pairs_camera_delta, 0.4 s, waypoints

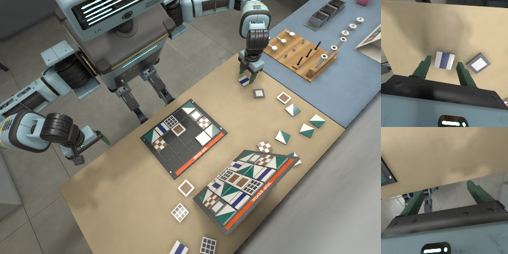R -371 94 744, 7 43 90, -76 61 -23, 105. L 267 -242 915, 7 44 90, 51 76 -41, 62. Base. Camera 774, -7 -43 -90

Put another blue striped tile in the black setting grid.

R: position x=+0 y=+0 z=+0 | L: position x=+1 y=+10 z=+16 rotation rx=+0.3 ry=+0.2 rz=-0.6 | base forward=+0 left=+0 turn_left=+0.0
